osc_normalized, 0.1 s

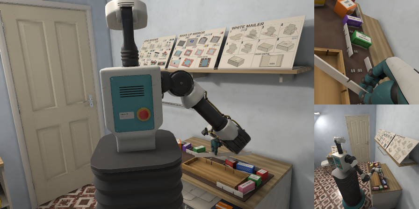R 403 -469 98, 0 -1 -100, 100 -5 0, 0, tips 15 39 124, 24 53 125, 6 53 126, -10 42 57, -21 41 52. Base. Camera -849 -32 699, 98 -7 -21, -9 -99 -6

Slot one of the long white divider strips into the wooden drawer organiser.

[-0.018, 0.006, 0.001, -0.001, -0.001, 0.116, 1.00, 0.000, 0.000, 0.000, 0.000, 0.000, 0.000, 0.000, 0.000, 0.000, 0.000, 0.000, 0.000, 0.000, 0.000, 0.000, 0.000, 0.000, 0.000]
